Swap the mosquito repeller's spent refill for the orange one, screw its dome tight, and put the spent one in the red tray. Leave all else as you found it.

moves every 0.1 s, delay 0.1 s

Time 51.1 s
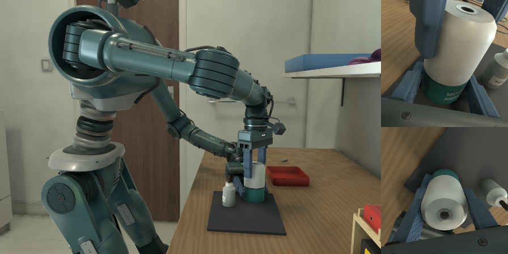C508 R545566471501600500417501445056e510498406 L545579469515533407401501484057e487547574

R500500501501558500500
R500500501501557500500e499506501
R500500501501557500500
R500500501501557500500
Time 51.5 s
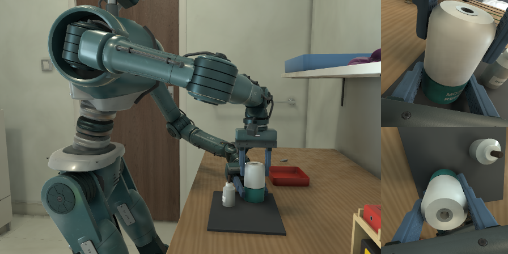C508 R545566471501600500402501519056e509500405 L545579469515533407401500484057e487547575

R500500501501558500500
R500500501500558500500e498506500
R500500501500558500500
R500500501501558500500
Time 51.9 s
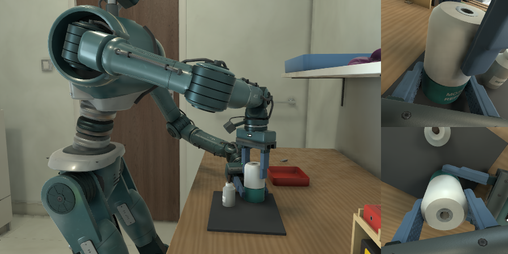C508 R545566471501600500462501593056e508504406 L545579469515532407401500484057e487547574

R500500501501558500500e497508500
R500500501500557500500
R500499501500557500500
R500499501501558500500
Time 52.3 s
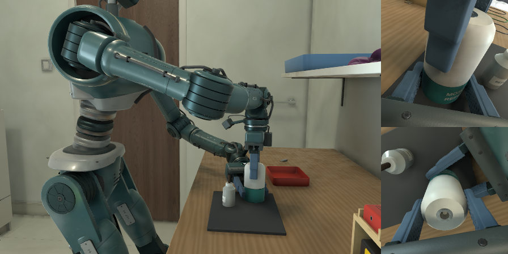C508 R545566471500600499547500588056e506508406 L545579469515532407401500484057e487547574

R500500501501558500500e497508501
R500500501500555500500
R500499501500545500500
R500499501501532500500
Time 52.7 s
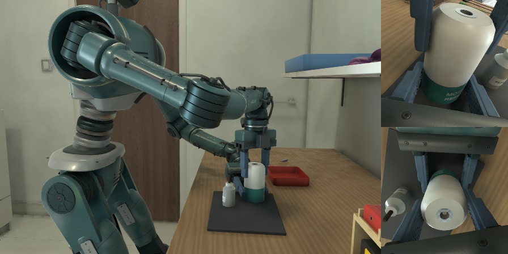C508 R545566471500600499596500527056e505512407 L545579469515532407401500484057e487547574

R500499501501521500500
R500499501501512500500
R500499501500505500500
hold
